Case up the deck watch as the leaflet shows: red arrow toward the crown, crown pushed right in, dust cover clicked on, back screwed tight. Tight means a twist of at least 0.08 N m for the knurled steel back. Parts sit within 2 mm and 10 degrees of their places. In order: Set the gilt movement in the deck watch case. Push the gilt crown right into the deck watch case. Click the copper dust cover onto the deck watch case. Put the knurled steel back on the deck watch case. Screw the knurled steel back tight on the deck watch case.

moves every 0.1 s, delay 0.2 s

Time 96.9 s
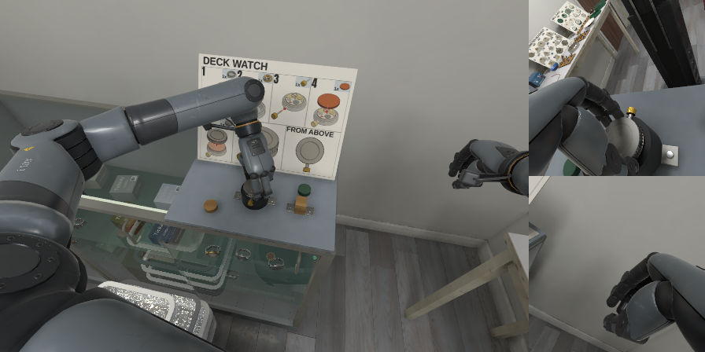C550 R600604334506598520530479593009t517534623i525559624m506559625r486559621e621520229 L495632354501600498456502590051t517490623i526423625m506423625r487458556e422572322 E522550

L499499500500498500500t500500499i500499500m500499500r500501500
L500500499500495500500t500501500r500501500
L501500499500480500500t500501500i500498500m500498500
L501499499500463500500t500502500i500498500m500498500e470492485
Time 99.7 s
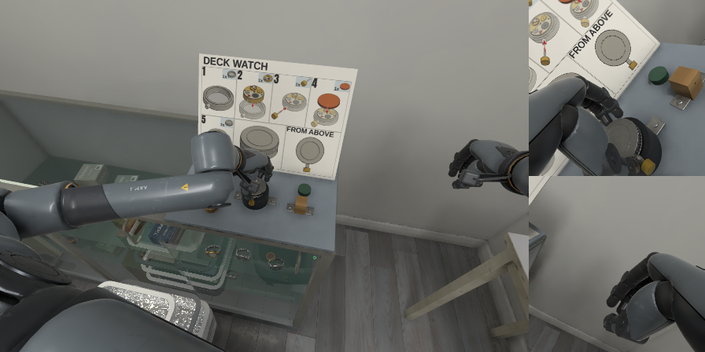C550 R600604334506598520530479593009t517534623i525559624m506559625r486559621e622520230 L496632355501600502441502419055t517492623i527420625m506421625r487460567e398581297 E522550

L499500499500546500500i499506499
L498500500500544499500t499498500i500501500m500501500
L498499500499543499500t500493500i500502500m500503500r500500499
L499499500499545499500t500488500i500504500m500506500r500500497
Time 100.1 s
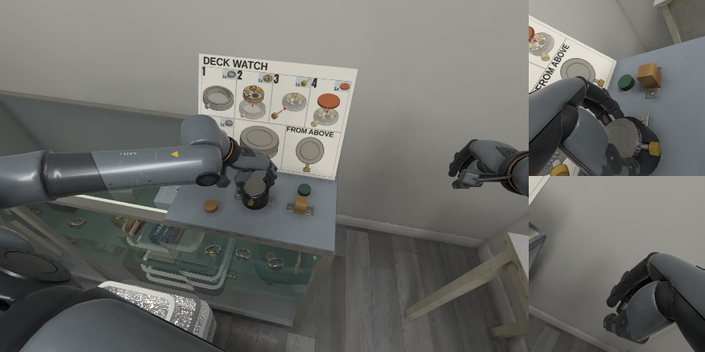C550 R600604334506598520530479593009t517534623i525559624m506559625r486559621e622520230 L496632354501600501405501469054t517492623i526423624m506421624r487460567e397566303 E522550

L500499500499547499500t500485499i499507499m500507498
L500499499499550499500r500500497
L500499499499554499500t500485499i499508499m500508498r500500497
L500499500500556500500r500500497
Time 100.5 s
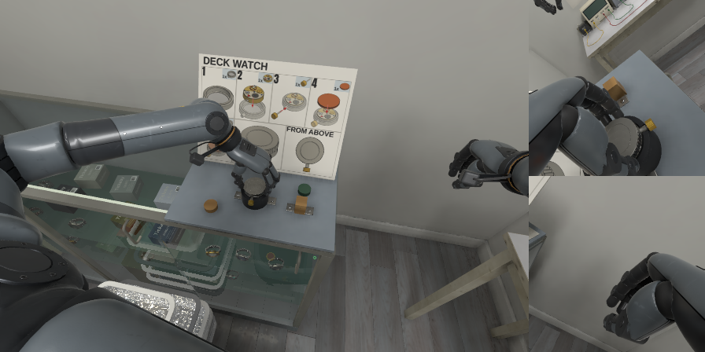C550 R600604334506598520530479593009t517534623i525559624m506559625r486559621e622520230 L496632354502600500407502536051t517490624i526423625m506421624r487460564e406569312 E522550

L500499500500554500500r500500497
L500499500499538500500
Lr500499497
hold
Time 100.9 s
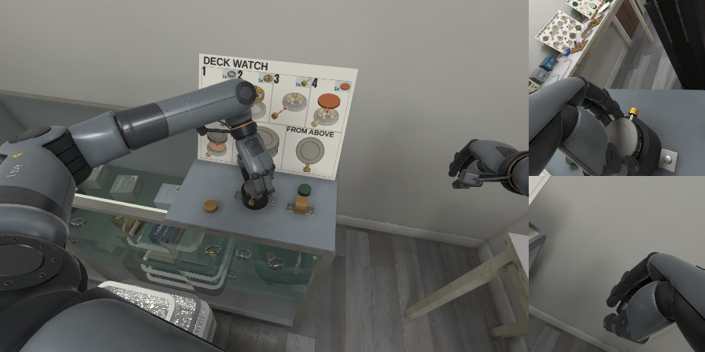C550 R600604334506598520530479593009t517534623i525559624m506559625r486559621e621520229 L495632354502600499453502588051t517490624i526424625m506422624r487459560e421574321 E522550

hold
L501499499r500499498
hold
Lt500490499i500505499m500505499r500499499
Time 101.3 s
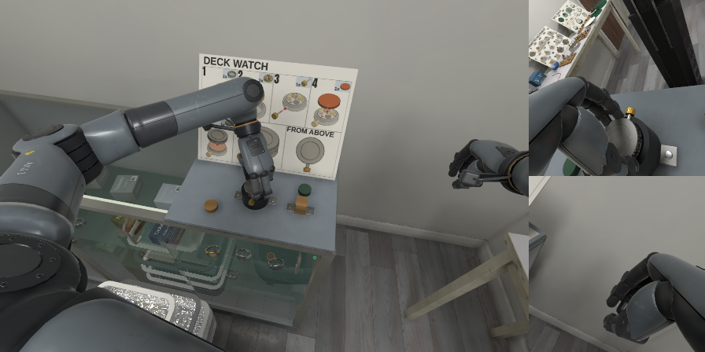C550 R600604334506598520530479593009t517534623i525559624m506559625r486559621e622520230 L495632354501600498455502589051t517490624i526424625m506422624r487458557e422574321 E522550

Lt500497500i500501500m500501500r500500501
Lt500501500i500499500m500499500r500501501
L501500500500499500500t500501500i500498500m500498500r500501501
L501500500500493500500t500501500i500498500m500498500
L501500500500474500500t500502500i500498500m500497500
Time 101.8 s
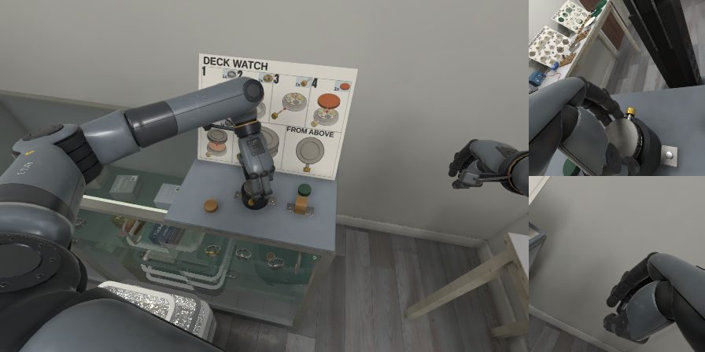C550 R600604334506598520530479593009t517534623i525559624m506559625r486559621e622520230 L495632354501600498455502589054t517492624i526423625m506421625r487458557e422574321 E522550

L501500499500455501500t500505500i501492500m500493500r500500502e463491480
L499500499500446501500i501492500r500501505
L499499500501446500500t500502500r500501505
L500499500501448500500t500499500r500501506
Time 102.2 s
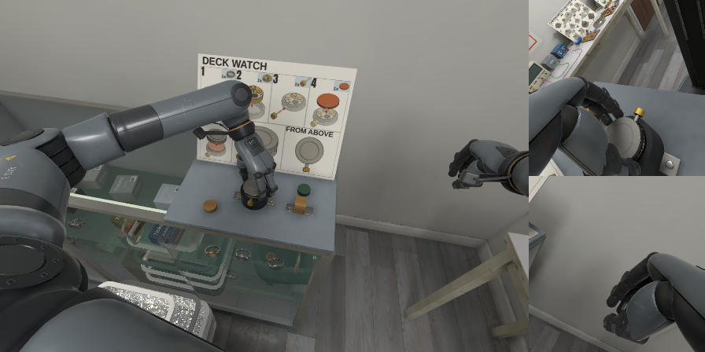C550 R600604334506598520530479593009t517534623i525559624m506559625r486559621e621520229 L496632354501600499420501560063t517495624i527417625m506416625r487459559e409571314 E522550

L501500501501452500500t500497500
L502500501500455500500r500500503e480491481
L502500500500457499500e485515477
L502499500501461499500r500500501e491530477
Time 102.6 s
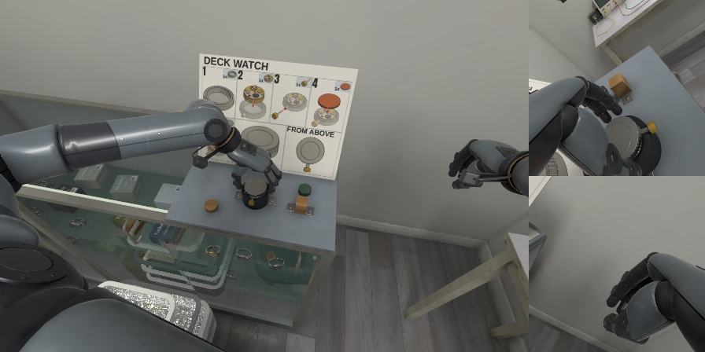C550 R600603334506598520530479593009t517534623i525559624m506559625r486559621e622520230 L496632355500600500400500491065t517495624i527413625m506413625r487460565e399565306 E522550

L500499500502476499500
hold
L500501500500498500500
hold
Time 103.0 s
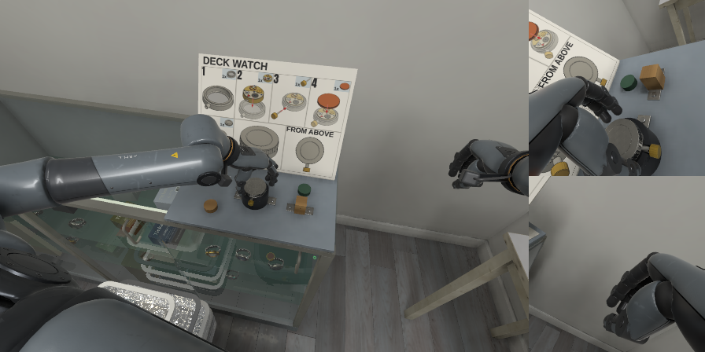C550 R600603334506598520530479593009t517534623i525559624m506559625r486559621e622520230 L496632355502600501414502449064t517494624i527413625m506413625r487460566e396573299 E522550

hold
L499500500501501500500t500497500i500503500m500503500
L499500500501502500500t500495500i500505500m500505500
L500499500500502500500m500505500
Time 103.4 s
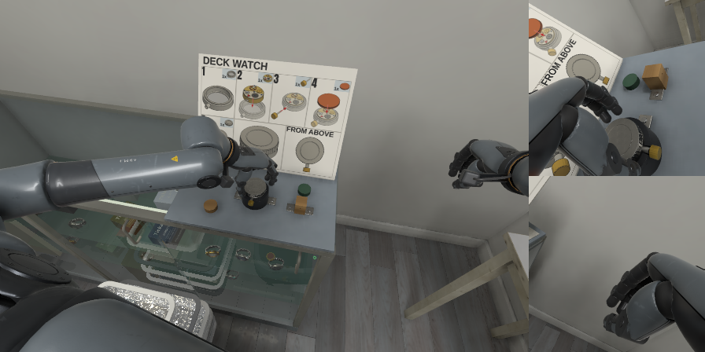C550 R600604334506598520530479593009t517534623i525559624m506559625r486559621e621520229 L496632355502600500415502448064t517494624i527413625m506413625r487460566e396573299 E522550

L500499500500502500500t499500500i500505500m500505500
L500500500500505500500i500505500m500505500
L500500500500510500500i500505500m500505500
L499501500500523500500i500505500m500501500
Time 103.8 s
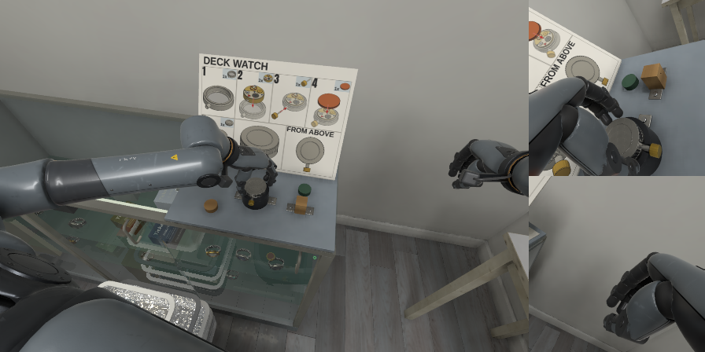C550 R600604334506598520530479593009t517534623i525559624m506559625r486559621e622520230 L496632355502600501413502451056t517491624i527419625m506419625r487460566e396572300 E522550

L499501499500536500500i500505500m500499500
L499500499499544500500t500493500i500502500m500503499e516500519
L499500499499548500500t501484499i500507499m500508498r500500498
L499500499499552499500t502476497i499511498m500512497r500500497
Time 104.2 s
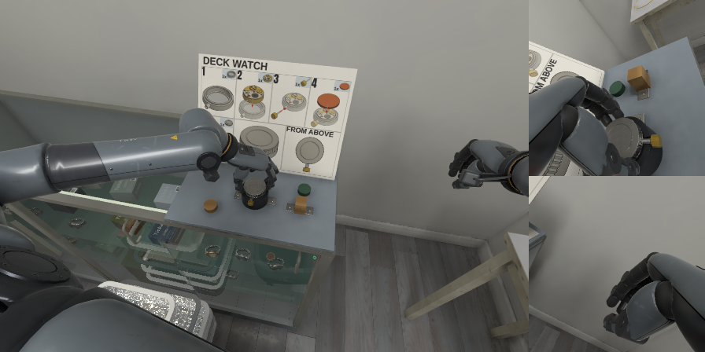C550 R600604334506598520530479593009t517534623i525559624m506559625r486559621e622520230 L496632355502600501401502488054t517492624i526423625m506420625r487460566e399569306 E522550

L499499499499553499500t502476497i499512498
L499499499499553500500t501475496i499514497m500513497r500500497
L499499499500553500500r500500497
L499499499500542500500m500513497
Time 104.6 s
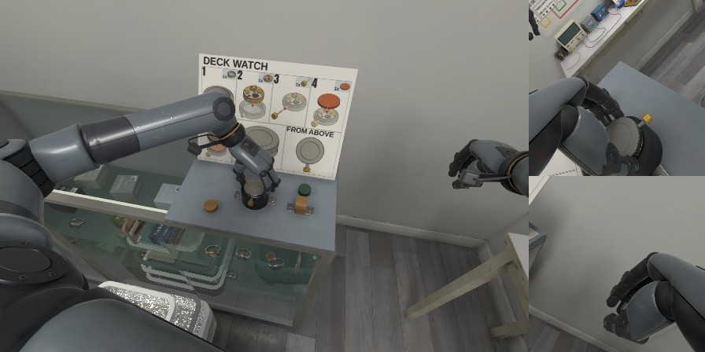C550 R600604334506598520530479593009t517534623i525559624m506559625r486559621e622520229 L496632354502600499420502559050t518489624i526423625m506422624r487460564e413575315 E522550

L498499499499522501500t497475496r500500497
hold
Lt492476496i499513498r500499497
hold
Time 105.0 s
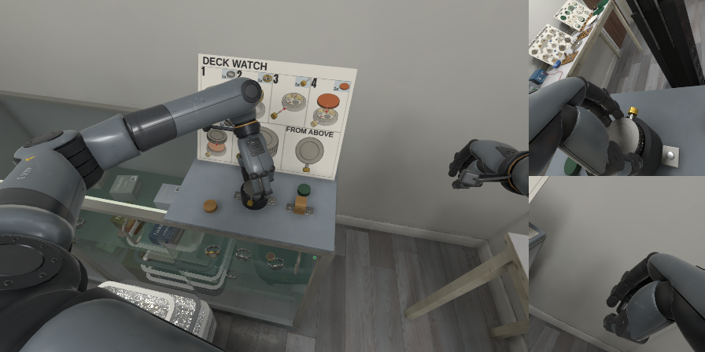C550 R600604334506598520530479593009t517534623i525559624m506559625r486559621e621520230 L495632354501600498455502589049t523489624i526424624m506423624r487460560e422576320 E522550

Lt496488499i500506499m500507499r500500499
L500500500501500500500t501500500i500500499m500501500r500501501
Lt501501500i500499500m500499500r500501502
L500500500500500500500t500501500i500499500m500499500
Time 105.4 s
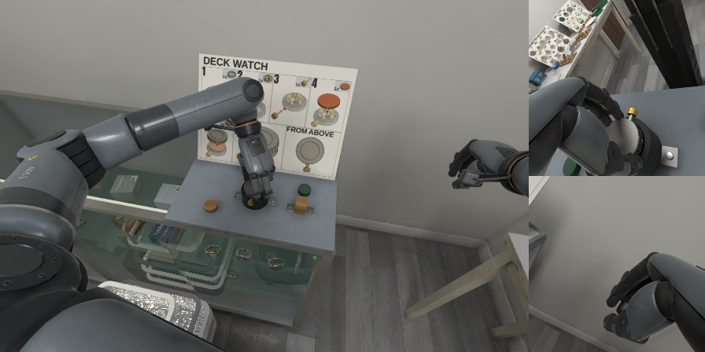C550 R600604334506598520530479593009t517534623i525559624m506559625r486559621e622520230 L495632354501600498454502589051t523490624i526423624m506422625r487459558e422576320 E522550

L500496501t499502500i500498501m500498500
L500491501500502500500t499503500i500498500m500498500
L499483501t497508500i501489500m500489499r500500503
L499477500t496505500i501490500r500500505
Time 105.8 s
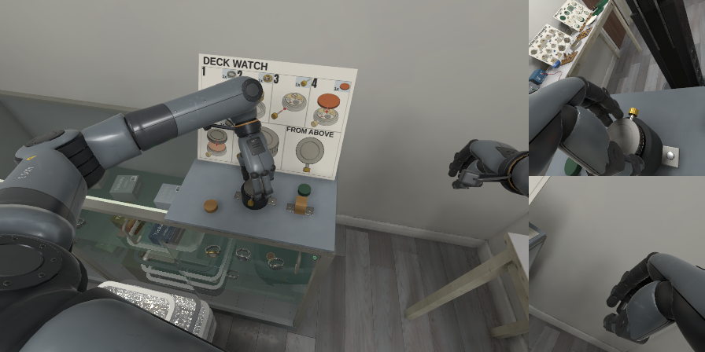C550 R600604334506598520530479593009t517534623i525559624m506559625r486559621e622520230 L495630354501600499455502589056t523492624i527420625m506420625r487460560e422576320 E522550

L500475501t496502500m500493500r500500505e498487504
L500478501t497499500i500498500r500500504
L499485501t498499500
hold
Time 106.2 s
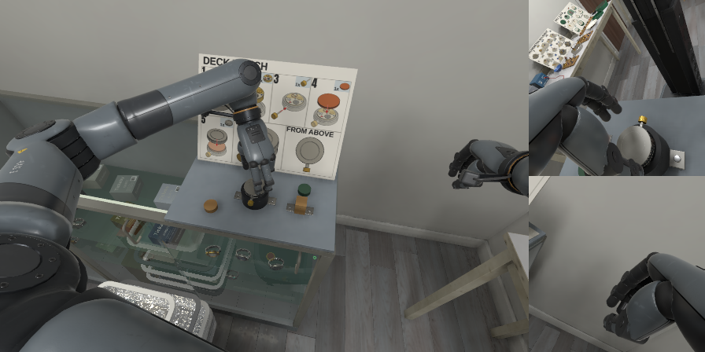C550 R600604334506598520530479593009t517534623i525559624m506559625r486559621e622520230 L495621355501600499456502590070t519497624i527411625m506410625r487460565e421571322 E522550

hold
Lt499500500
hold
L498500495500496500500t499495500i499506500m500506500
L494500487500487500500t500489500i499511500m500511500
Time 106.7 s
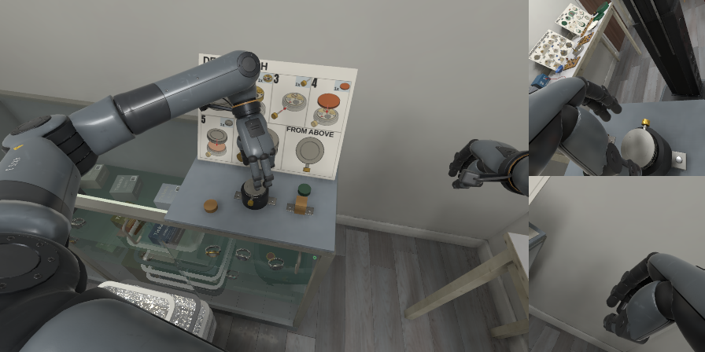C550 R600604334506598520530479593009t517534623i525559624m506559625r486559621e622520229 L495619355501600499456502590069t517496624i527411625m506410625r487460566e421570322 E522550

L489499480500478500500t500489500i499512500m500512500
L486499474500472500500t500490500i499512500m500512500
L485504472500470500500t500491500i499512500m500512500
L487512473500472500500t500491500i499512500m500512500
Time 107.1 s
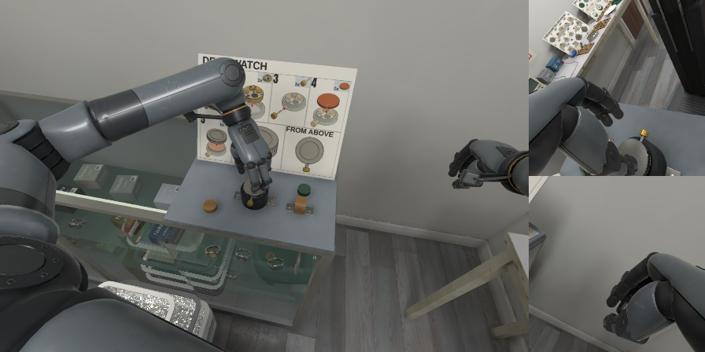C550 R600604334506598520530479593009t517534623i525559624m506559625r486559621e621520229 L491619347501600499432501573045t517485624i526424625m506423625r487460566e408568314 E522550

L491521479499479499500t500490500i499512500m500513500
L496529490499490499500t500489500i499506500m500506500
L500530498t500489500i499506500m500506500
L501525501500500500500t500495499i500504499m500504499e503509501
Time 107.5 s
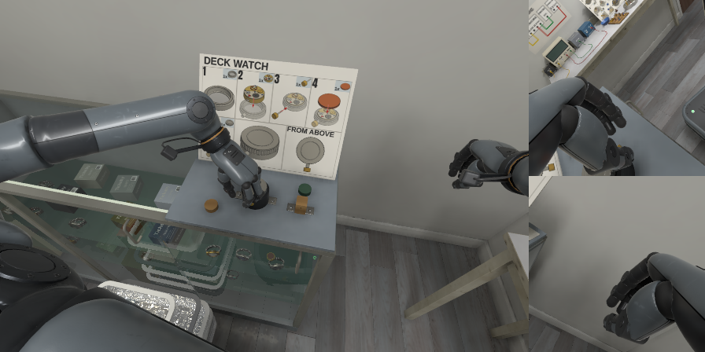C550 R600603334506598520530479593009t517534623i525559624m506559625r486559621e622520230 L487627339502600499413502550020t517474624i525438625m506438625r487460566e397564304 E522550

L500516502t500499500i500502500m500503500
L500506502t500498499i500502499m500502499
L501500502t501490497i500505499m500504498r500499499
L501499503t500498500i500499500m500499500r500500501
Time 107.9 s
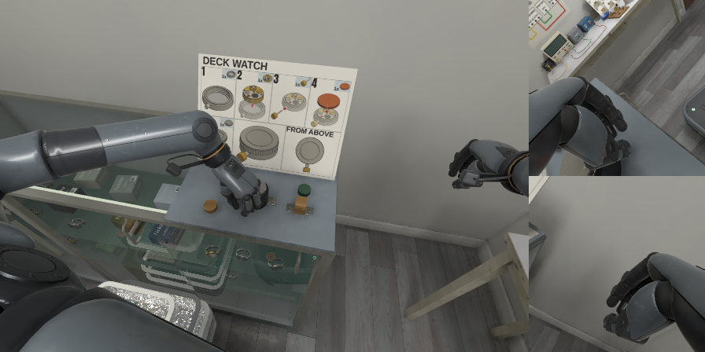C550 R600604334506598520530479593009t517534623i525559624m506559625r486559621e622520229 L487635339502600499413502549011t517468624i525441625m506441625r487460566e398567304 E522550

L501500504t500498500i500501500m500501500r500499500
L501500505t500495498i500502499m500503499r500500498
L501500504t500501501i500499501m500499501r500500501
Lt500503501m500498501r500500501
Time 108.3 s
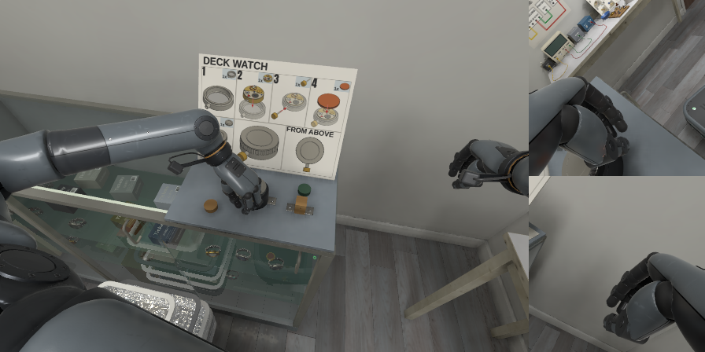C550 R600604334506598520530479593009t517534623i525559624m506559625r486559621e622520230 L488635341502600499413502550004t517463622i524443624m506443624r487459566e399568305 E522550

Li500497501m500497501
hold
hold
L499494496t500502500i500498500m500497500
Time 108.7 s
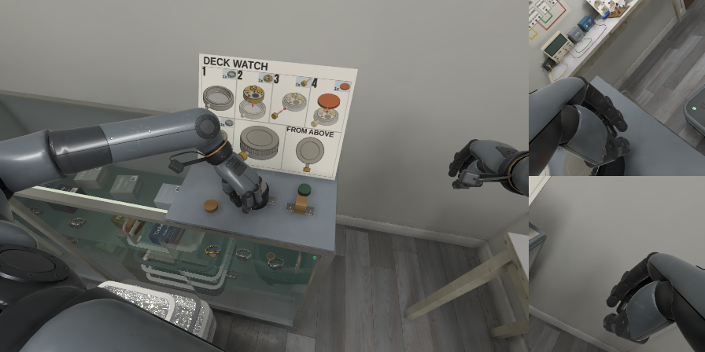C550 R600603334506598520530479593009t517534623i525559624m506559625r486559621e622520230 L488635342502600499413502550008t517466623i525441625m506441625r487459567e399568305 E522550

L498486492t500507500i501493500m500491500
L501473498t500512500i501488500m500487500
L505464508t500516500i502484500m500485500
L511468523t500518500i502482500m500484500
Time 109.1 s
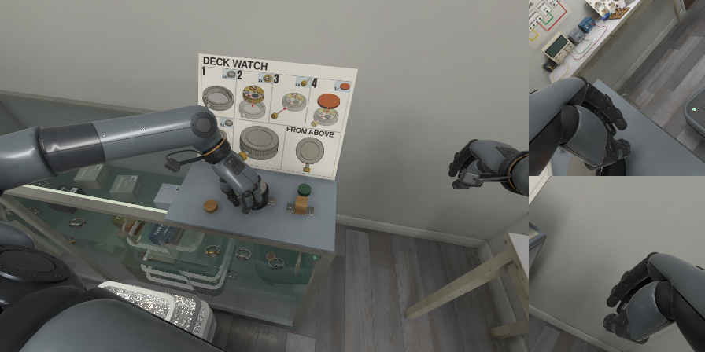C550 R600604334506598520530479593009t517534623i525559624m506559625r486559621e622520230 L488629340502600499413502549022t517472623i525435625m506433625r487459567e397565304 E522550

L516478534
L517485533t500508500
L513490525
L506495513
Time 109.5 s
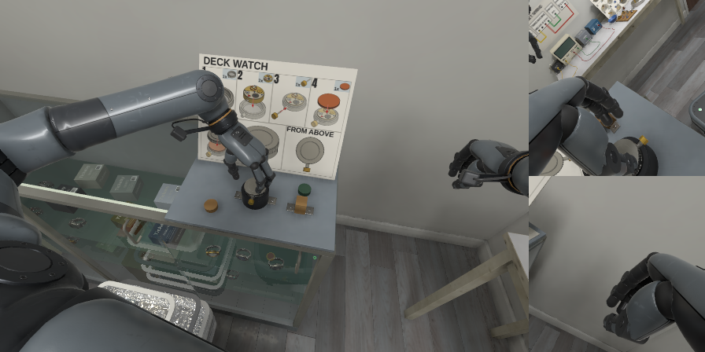C550 R600604334506598520530479593009t517534623i525559624m506559625r486559621e622520229 L493617351502600499413502550055t517489623i527417625m506417625r487459567e405566311 E522550

hold
hold
L500499499
L499498499t500502500i500498500m500498500
